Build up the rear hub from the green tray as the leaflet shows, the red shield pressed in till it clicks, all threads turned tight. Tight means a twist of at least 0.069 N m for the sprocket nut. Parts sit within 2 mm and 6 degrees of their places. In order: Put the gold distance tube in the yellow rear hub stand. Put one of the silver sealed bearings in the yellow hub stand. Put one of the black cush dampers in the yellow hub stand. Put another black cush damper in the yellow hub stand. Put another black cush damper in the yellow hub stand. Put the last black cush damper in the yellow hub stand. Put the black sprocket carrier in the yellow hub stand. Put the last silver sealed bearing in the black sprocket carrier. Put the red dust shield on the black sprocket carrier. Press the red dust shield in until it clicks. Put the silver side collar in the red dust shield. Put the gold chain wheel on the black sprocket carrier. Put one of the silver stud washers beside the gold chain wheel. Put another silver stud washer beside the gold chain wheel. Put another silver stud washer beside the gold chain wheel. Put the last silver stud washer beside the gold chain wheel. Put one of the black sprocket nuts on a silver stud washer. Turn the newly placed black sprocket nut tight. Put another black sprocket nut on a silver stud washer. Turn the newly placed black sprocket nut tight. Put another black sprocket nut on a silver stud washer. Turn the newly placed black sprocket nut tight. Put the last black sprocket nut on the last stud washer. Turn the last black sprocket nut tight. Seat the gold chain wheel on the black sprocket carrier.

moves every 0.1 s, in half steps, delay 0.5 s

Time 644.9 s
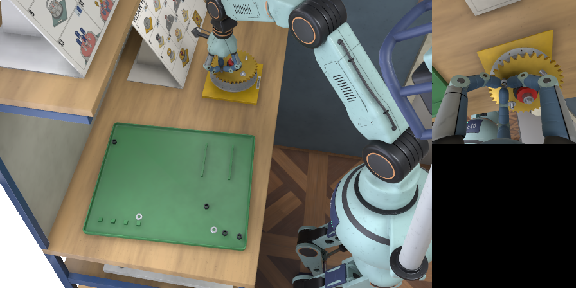C554 R507795536499600500582501557013t500486632i513507632m487507632e561695478

Rt500501500i498499499m502499499
Rt500501500i499500500m501500500
Rt500498500i502501500m498501500
Rt500496500i503502500m497502500
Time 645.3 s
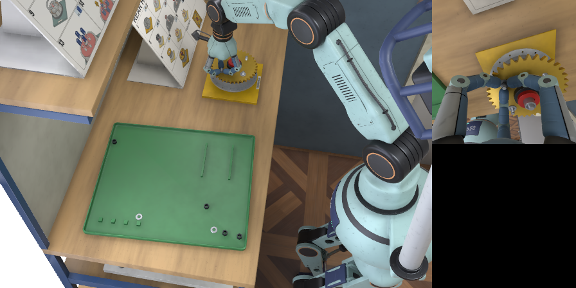C554 R507797536499600500582501557013t500486632i513507632m487507632e560696478

hold
Rt500497500
Rm498501500
Rt500499500i501501500
hold
